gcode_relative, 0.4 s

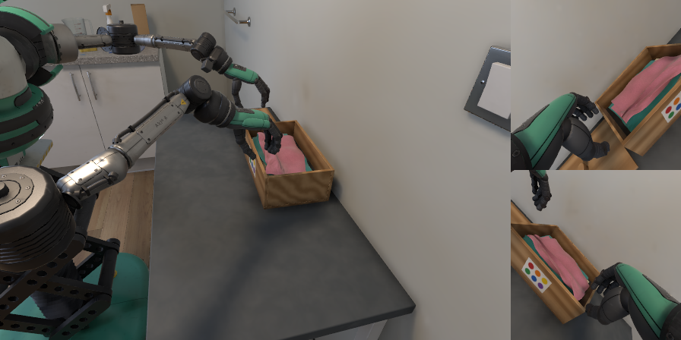R 617 -150 949, 28 -1 -96, 94 23 27, 28, tips 15 26 125, 21 68 125, 4 68 125, -12 69 122, -28 70 110. L 665 134 947, 21 0 -98, -94 27 -20, 56, tips 15 -11 124, 21 -82 125, 4 -83 125, -13 -83 122, -27 -86 110. Base. Camera 452 -741 1312, 21 80 -56, 97 -24 2

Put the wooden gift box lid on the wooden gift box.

T1 G91 G1 X-30.9 Y-30.1 Z-4.5 A0.1 B0.9 C0.5 S27.3
T2 G91 G1 X12.6 Y62.0 Z-7.2 A-0.2 B4.4 C0.6 S56.7
